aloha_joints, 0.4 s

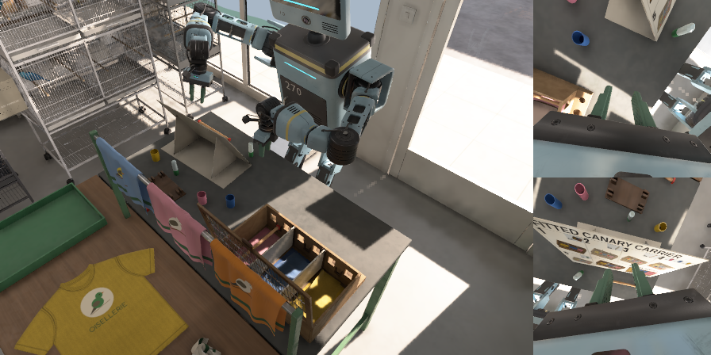R joints 132 58 -108 117 97 -83 22, 436 -279 330, 20 0 -98, 56 -82 11, 34. L joints 102 30 -89 118 88 -86 15, 371 67 231, 2 -8 -100, -96 -28 0, 35. Torso joints 498. Base. Camera 1134 905 1242, -47 -51 -72, -74 68 0
[1.775, 0.515, -1.560, 2.054, 1.542, -1.500, 0.254, 0.32, 2.298, 1.016, -1.891, 2.048, 1.687, -1.443, 0.389, 0.31, 0.498, 0.000, 0.000, 0.000]

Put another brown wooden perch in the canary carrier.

[1.775, 0.518, -1.560, 2.057, 1.542, -1.499, 0.255, 0.32, 2.299, 1.015, -1.890, 2.051, 1.687, -1.444, 0.392, 0.31, 0.498, -0.015, -0.058, -0.012]
